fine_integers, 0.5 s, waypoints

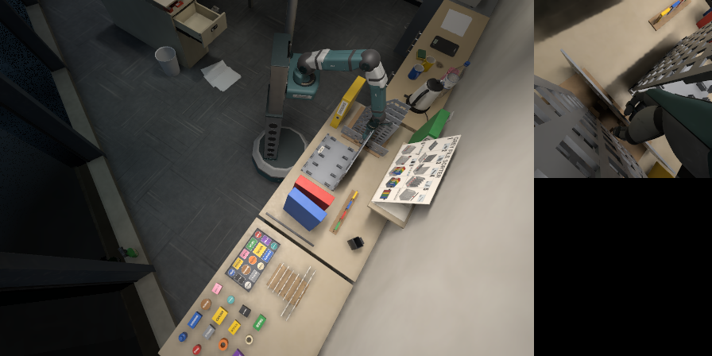R 531 -190 882, 26 55 -80, -34 -72 -60, 16, tips 16 43 123, 23 73 100, 4 75 106. Base. Camera -101 -1117 2286, -1 37 -93, 100 9 3
53052,-18993,88161,-24438,5500,-1800,1610,1577,4317,12343,2263,7323,10034,449,7531,10643,0,0,0

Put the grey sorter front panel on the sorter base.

53210,-18790,86604,-24442,5502,-1832,1682,1598,4306,12357,2262,7293,10029,451,7537,10638,-1,0,1
